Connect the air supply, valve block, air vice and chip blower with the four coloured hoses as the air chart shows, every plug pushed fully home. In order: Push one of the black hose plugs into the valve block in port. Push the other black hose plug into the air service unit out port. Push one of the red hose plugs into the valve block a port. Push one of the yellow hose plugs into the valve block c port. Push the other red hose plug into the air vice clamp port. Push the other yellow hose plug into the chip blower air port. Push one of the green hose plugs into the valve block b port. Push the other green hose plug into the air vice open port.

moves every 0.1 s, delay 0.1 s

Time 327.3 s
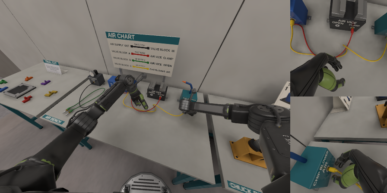C545 R583646370501567574591531471029t515524624i524569625m507568626r490541565l478539559e604572292 L500629351547564439500431428028t515475624i524432625m507432625r490459566l479460559e430598302

R493474485499498499500i500499500 L480496483506517503500
R492477487499494499500 L480497482506517503500
R493484491498489498500 L480497482506517504500
R495490495497484497500 L480497482506516504500
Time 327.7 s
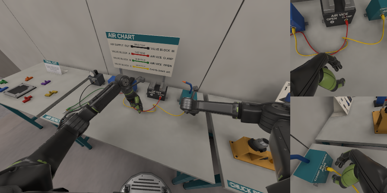C545 R580636364497568574593530477028t515525624i524568625m507568625r490540566l478539559e609567289 L491628343527572436485438423028t515475624i524432625m507432625r490459566l479460559e423598300

R496492496497482497500 L479497482506516502500
R495493496497482497500 L480497482507517499500
R495494497497482497500 L480498481507517498500
R495494497497483497500 L479499481507517499500
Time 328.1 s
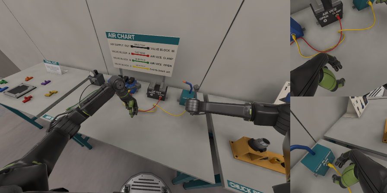C545 R578633363481572567597524501028t515525624i524568625m507568625r490540566l478539559e614563285 L481627336509579440466446423028t515475624i524432625m507432625r490459566l479460559e413599295

R494494497497483497500e506490494 L479499482507516499500
R494494498497482497500 L479500481507516499500
R494494497497482497500 L479500481507517498500
R494495497498482497500 L479500481507517498500
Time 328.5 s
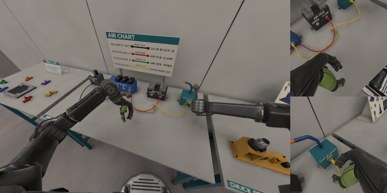C545 R575632361468576557594520526028t515525624i524568625m507568625r490540566l478539559e618559281 L472628328496586449446455429028t515475624i524432625m507432625r490459566l479460559e403598288

R494494497499482496500 L479501481507517499500
R493495497499482496500 L479502480507517499500
R493496497499482496500 L479502481507516499500
R492496497499483496500 L479502481506516498500
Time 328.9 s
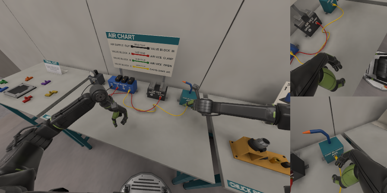C545 R572630360459579545585516551028t515525624i524568625m507568625r490540566l478539559e621557278 L462629320486591462428464440028t515475624i524432625m507432625r490459566l479460559e392596279

R492496497500483496500 L478503481506516496500e478495473
R493496497500482496500 L478503481505516495500e478494471
R493497497499482496500 L478503481505517495500
R493497497499483496500 L478504481505517494500
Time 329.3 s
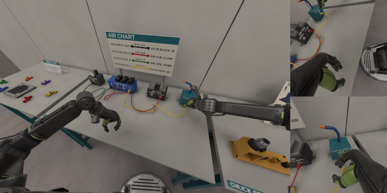C545 R568629359453583532569511572028t515525624i524568625m507568625r490540566l478539559e622555276 L453630313483595474414473457028t515475624i524432625m507432625r490459566l479460559e382592267

R492498497500483495500e503499496 L478505481504516494500
R492498497501482496500 L478505481504517494500
R492500497501482496500e502503498 L478505481505517495500
R492499497502482496500 L478505481505516495500
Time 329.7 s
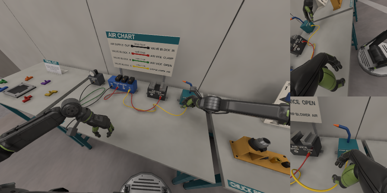C545 R565628358452586519548507588028t515525624i524568625m507568625r490540566l478539559e623554275 L443632305487598486403484480028t515475624i524432625m507432625r490459566l479460559e373581254

R493500497502482496500 L478506482505517494500
R493501497502482496500e500498500 L478506482505517494500
R492500497503482497500e499499501 L478505481505517494500
R492500496502483497500e497498504 L479504482505515495500
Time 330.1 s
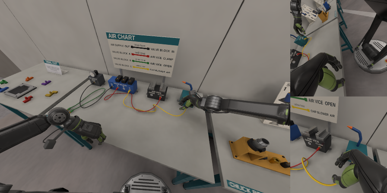C545 R562630356454588508522502598028t515525624i524568625m507568625r490540566l478539559e623554275 L434636298493600496400493504028t515475624i524432625m507432625r490459566l479460559e368565246

R492499497502483496500e497496504 L487502490503509497500
R493500497502483496500e496498506
R496501498501490498500e498500503
R498499500501497499500 L500499499
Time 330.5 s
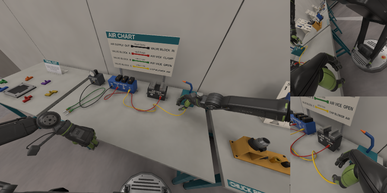C545 R558630355458591500498499600028t515525624i524568625m507568625r490540566l478539559e622553277 L429637295496600501401496515028t515475624i524432625m507432625r490459566l479460559e368559246

R500501497
hold
hold
hold
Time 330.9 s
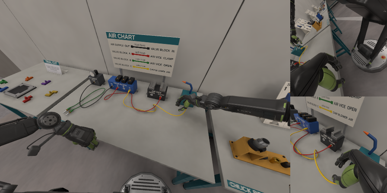C545 R558630355458591500497499600028t515525624i524568625m507568625r490540566l478539559e622553277 L429637295496600501401496515028t515475624i524432625m507432625r490459566l479460559e368559246

R501499500 L501500499
hold
L501499498
hold
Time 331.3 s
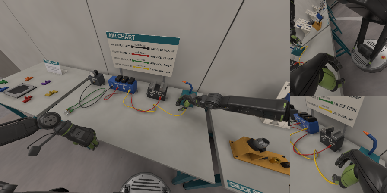C545 R558630355458591500497499600028t515525624i524568625m507568625r490540566l478539559e622553277 L429638295496600501401496515028t515475624i524432625m507432625r490459566l479460559e368559245

hold
L500499499500501500500
B501502499
B502508496
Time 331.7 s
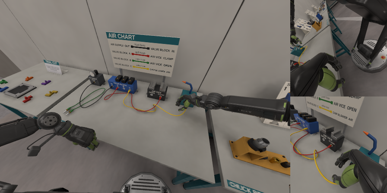C545 R558630355458591500497499600028t515525624i524568625m507568625r490540566l478539559e622553277 L429637294496600500401496515028t515475624i524432625m507432625r490459566l479460559e368559246

B504516492
B507524487
B509532483
B511539480
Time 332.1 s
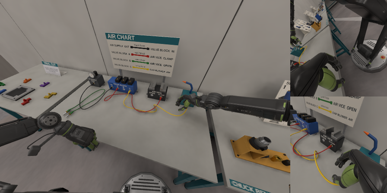C545 R558630355458591500497499600028t515525624i524568625m507568625r490540566l478539559e619553277 L429637295496600501401496515028t515475624i524432625m507432625r490459566l479460559e365559248

B513545477
B515551474
B516555471
B517558469
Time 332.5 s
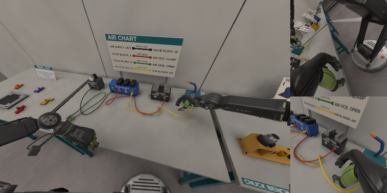C545 R558630355458591500497499600028t515525624i524568625m507568625r490540566l478539559e619553277 L429637295496600501401496515028t515475624i524432625m507432625r490459566l479460559e364560249

B517559469
B518560469
B518561469
B518560469
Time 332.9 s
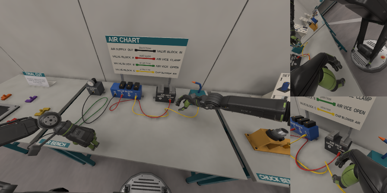C545 R558630355458591500497499600028t515525624i524568625m507568625r490540566l478539559e619553277 L429637295496600501401496515028t515475624i524432625m507432625r490459566l479460559e365560249

B517557470
B516552472
B514548475
B512543478
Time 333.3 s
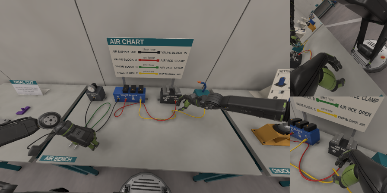C545 R559630355459591500497499600028t515525624i524568625m507568625r490540566l478539559e621553276 L430638294497600500401497515028t515475624i524432625m507432625r490459566l479460559e367559247

B510536481
B509529484
B506522489
R502500499 B503513494
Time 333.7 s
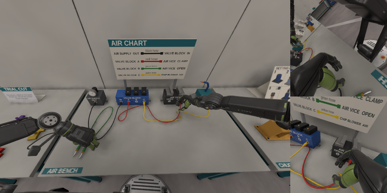C545 R559630355459591500497499600028t515525624i524568625m507568625r490540566l478539559e622553276 L430638294497600500401497515028t515475624i524432625m507432625r490459566l479460559e368559246

hold
hold
hold
hold
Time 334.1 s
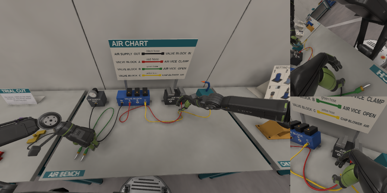C545 R559630355458591500497499600028t515525624i524568625m507568625r490540566l478539559e622553276 L430637294496600501401496516028t515475624i524432625m507432625r490459566l479460559e368559246

hold
hold
hold
hold
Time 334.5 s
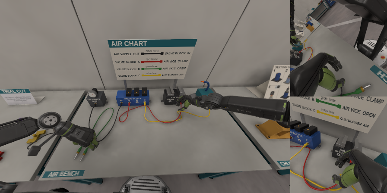C545 R558630355458591500497499600028t515525624i524568625m507568625r490540566l478539559e622553277 L429638294496600500401496515028t515475624i524432625m507432625r490459566l479460559e368559245

hold
L489510497
L476522496500501500500
L471526496
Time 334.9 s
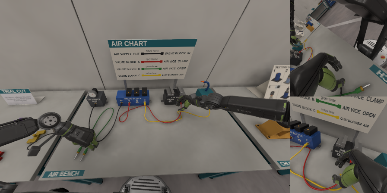C545 R558630355458591500497499600028t515525624i524568625m507568625r490540566l478539559e622553277 L426641294496600500401496516028t515475624i524432625m507432625r490459566l479460559e368558245

L474526496500501500500
L483524496
L492521497
L497515499
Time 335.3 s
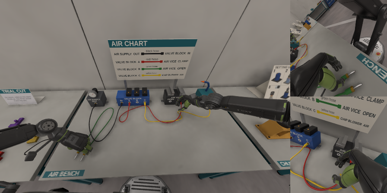C545 R558630355458591500497499600028t515525624i524568625m507568625r490540566l478539559e622553277 L417652293497600500401497517028t515475624i524432625m507432625r490459566l479460559e368562245

L500510499
L500504499
hold
hold
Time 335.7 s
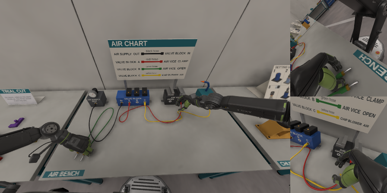C545 R558630355458591500497499600028t515525624i524568625m507568625r490540566l478539559e622553277 L416656293497600500401497517028t515475624i524432625m507432625r490459566l479460559e368565245

hold
L501500499m500501500
L501501499
L500502499
L500499499i500499501
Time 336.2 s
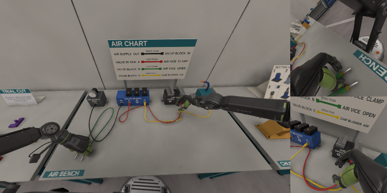C545 R558630355458591500497499600028t515525624i524568625m507568625r490540566l478539559e622553277 L416657293497600500401497517027t515475624i524433625m506433625r490459566l479460559e368566245

Lm500499501
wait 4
Lt500495500i500505500m500505500
L500501499
Lt500495500i500506500m500505500
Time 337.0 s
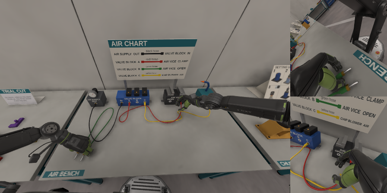C545 R558630355458591500497499600028t515525624i524568625m507568625r490540566l478539559e622553277 L416656293497600500401497517023t515473624i524434626m506434625r490459566l479460559e368565245

Lt500496500i500506500m500505500
Lt500496500i500506500m500505500
Lt500496500i500507500m500505500
Lt500495500i500507500m500506500
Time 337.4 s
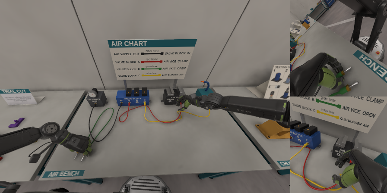C545 R558630355458591500497499600028t515525624i524568625m507568625r490540566l478539559e622553277 L416656293497600500401497517013t515468625i524439626m506440626r490459566l479460559e368565245

Lt500495499i499504499m500503499
L498501499t501484494i498508496m499507496r500500498l500500498
Lt503474489i497512494m499511493r500500497
L499500499t503471487i497514494m499512493l501500497
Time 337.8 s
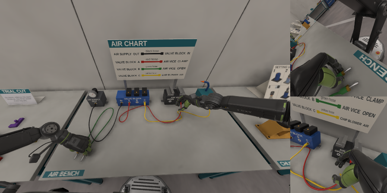C545 R558630355458591500497499600028t515525624i524568625m507568625r490540566l478539559e622553277 L416656293497600500401497517009t515467624i524442626m506442625r490459565l479460558e368565245

Lm499513493r500500497
Lt503473489i497515495r500500497l501499498
Ll500500498
L500499500i498515494r500500497l500500498
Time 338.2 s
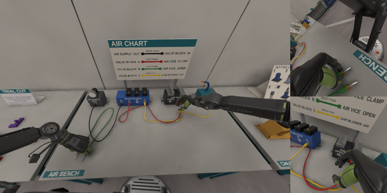C545 R558630355458591500497499600028t515525624i524568625m507568625r490540566l478539559e622553277 L416656293497600500401497517008t515465624i523442626m506442625r490459561l479460556e368565245

L500495500
L501489500498500501500r500499497l500499498
L502482500491500502500
L504478501486499503500
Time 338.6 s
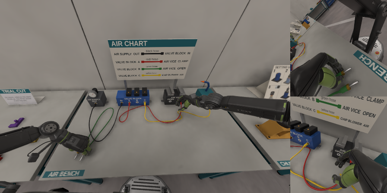C545 R558630355458591500497499600028t515525624i524568625m507568625r490540566l478539559e622553277 L416653293496600497402496517008t514466624i525443625m506442625r490459558l479460553e368565245

L512480499486495502500r500499498l500499498
L522484494488490502500
L533487490491486502500
L540490487493484501500
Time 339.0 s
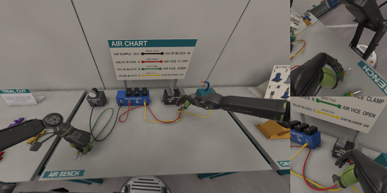C545 R558630355458591500497499600028t515525624i524568625m507568625r490540566l478539559e622553276 L423645291494597477400496507008t514466624i525443625m506442625r490458556l478458551e369570246

L545492487494483501500
L546494489494482501500
L548495492496481501500
L549495495498482501500t505472488r499499500
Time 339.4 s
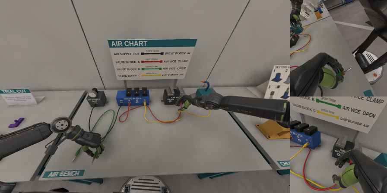C545 R558630355458591500497499600028t515525624i524568625m507568625r490540566l478539559e622553277 L443643286500594467402493482008t514466624i525443625m506442625r490458556l478458551e371576248

L550496497498482501500
L551498498499481502500
L552498501499481502500
L552497503499482502500
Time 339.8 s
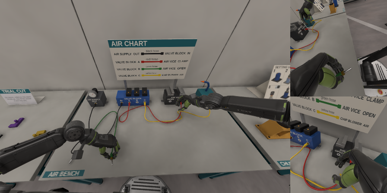C545 R558630355458591500497499600028t515525624i524568625m507568625r490540566l478539559e622553277 L465642285506594465411490456008t515466624i525443625m506442625r490457556l478458551e378594252

L549497505500482502500
L546497507500481502500
L543496508499481502500
L541496509499481502500
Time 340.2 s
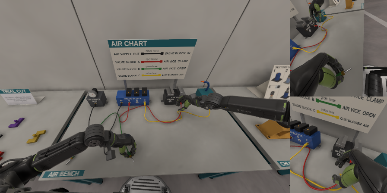C545 R558630355458591500497499600028t515525624i524568625m507568625r490540566l478539559e622553277 L487641288514593466427487433008t515466624i525443625m506442625r490457556l478458551e396614260

L539496510499481501500
L535495512499482501500
L529495515498482502500
L522496517498481501500
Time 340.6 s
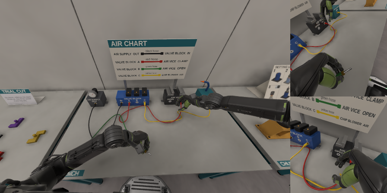C545 R558630355458591500497499600028t515525624i524568625m507568625r490540566l478539559e621553277 L504639293521593469449483416008t515466624i525443625m506442625r490457556l478458551e417624267

L513497515499482500500
L506497512499482499500
L502497511498482498500
L501497510498483498500
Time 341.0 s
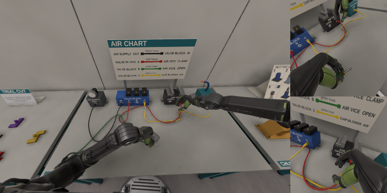C545 R558630355458591500497499600028t515525624i524568625m507568625r490540566l478539559e621553276 L509638300530592473474480405008t515466624i525443625m506442625r490457556l478458551e426628267

L500498506499490499500
L499499502500497500500
hold
hold
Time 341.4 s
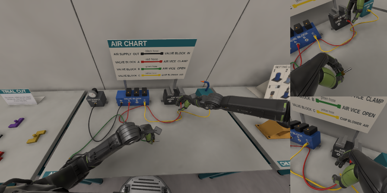C545 R558630355458591500497499600028t515525624i524568625m507568625r490540566l478539559e621553276 L510637303534591475486479403008t515466624i525443625m506442625r490457556l478458551e428628266

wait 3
L498499499
hold
hold
Lt506472488m499513494
hold
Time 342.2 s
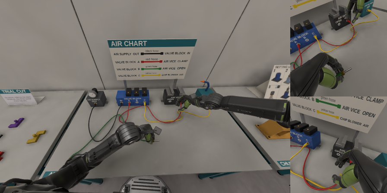C545 R558630355458591500497499600028t515525624i524568625m507568625r490540566l478539559e621553276 L510637303534591475486479403008t515466624i525443625m506442625r490457556l478458551e428628266

L497498503500495500500
L495498509499488499500
L494497513498484499500
L493497514497482499500
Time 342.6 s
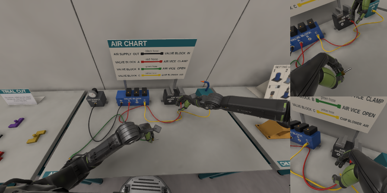C545 R558630355458591500497499600028t515525624i524568625m507568625r490540566l478539559e621553276 L508637306537590478497478403008t515466624i525443626m506442625r490457556l478458551e430629266

L492497514498481499500
L493498514498482499500
L493498514498482499500e507499506
L493497513498482499500e502495512
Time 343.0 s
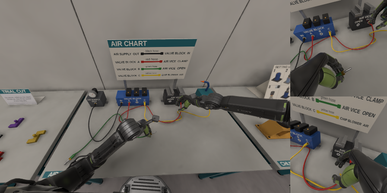C545 R558630355458591500497499600028t515525624i524568625m507568625r490540566l478539559e621553276 L506636313544589486524474407008t515466624i525443626m506442625r490457556l478458551e434630266

L492497514498481499500e500494514
L492499514498482499500e500494514
L491500514498482499500e500494513
L491500514498482499500e500493513
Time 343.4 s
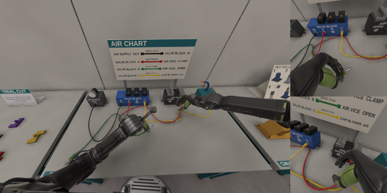C545 R558630355458591500497499600028t515525624i524568625m507568625r490540566l478539559e621553276 L503636320548588496548470418008t515466624i525443626m506442625r490457556l478458551e434627272

L491500514497482499500e502494513
L490502514494483500500i496515494e503493514
L489503515493483501500e502490517
L489503516492484501500e494483525
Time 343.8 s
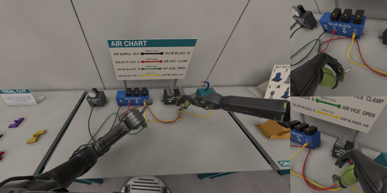C545 R558630355458591500497499600028t515525624i524568625m507568625r490540566l478539559e621553276 L499637327548587503568465436008t515466624i524442626m506442625r490457556l478458551e435624278

L487504516491484501500e487477530
L486505517491484501500e488476527
L486505517491484501500e492480522
L486506516491484501500e495484517
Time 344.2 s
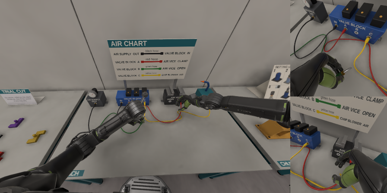C545 R558630355458591500497499600028t515525624i524568625m507568625r490540566l478539559e621553276 L494639334546589503582459460008t515466624i523442626m505442625r490457556l478458551e430614289

L486507515492484501500e498486514
L486507516492484501500e499487512
L486507516491484501500e499485513
L485507516491484501500e500484513
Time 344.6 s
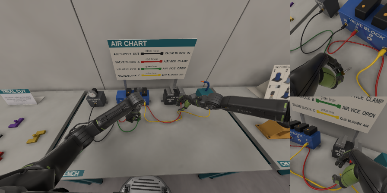C545 R558630354458591500497499600028t515525624i524568625m507568625r490540566l478539559e621553276 L488643342544590503589456487008t515466624i523442626m505442625r490457556l478458551e430608295

L488505512494487500500e501490509
L494501504497494500500
hold
hold
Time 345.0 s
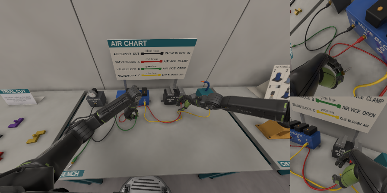C545 R558630354458591500497499600028t515525624i524568625m507568625r490540566l478539559e622553276 L484645346543590502590456504008t515466624i523442626m505442625r490457556l478458551e430605297

Lt504473488
L499500508
L499502523
L499502533501500499500
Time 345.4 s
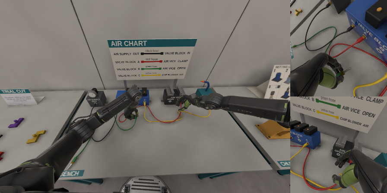C545 R558630354458591500497499600028t515525624i524568625m507568625r490540566l478539559e622553276 L484645349543590502590457504008t515465624i523442626m505442625r490457556l478458551e432603300

L499501535
L499501531e513479515
L499500525e511479514
L498499520e511485510
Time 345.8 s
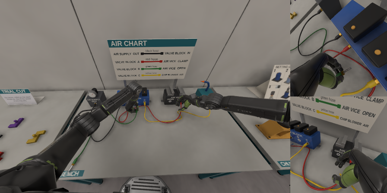C545 R558630354458591500497499600028t515525624i524568625m507568625r490540566l478539559e621553276 L484647363544590502590456504008t515465624i523442626m505442625r490457556l478458551e437596305

L498499515501500500500
L499498509
L499498503
hold
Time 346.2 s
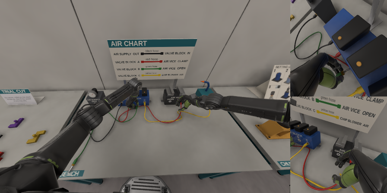C545 R558630354458591500497499600028t515525624i524568625m507568625r490540566l478539559e622553276 L484647369544590502590456503008t515465624i523442626m505442625r490457556l478458551e440593307

hold
hold
L499500501
L499500503
